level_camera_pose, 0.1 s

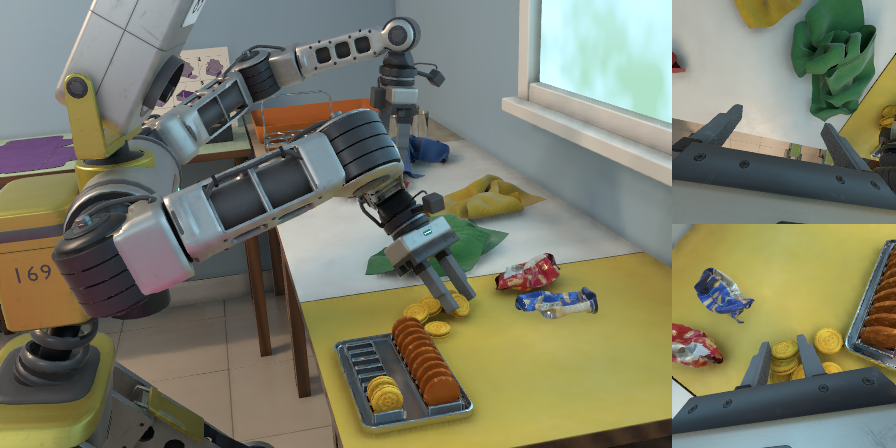R 149 484 945, 49 74 -45, -67 0 -74, 36. L 80 333 1282, -14 99 -3, 21 0 -98, 110. Base. Camera 514, -3 35 94, 100 7 0
R537621486549574455433500426036 L520583571486599497521500402110 B500500500

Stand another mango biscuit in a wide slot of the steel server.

R537621486549574455433500426033
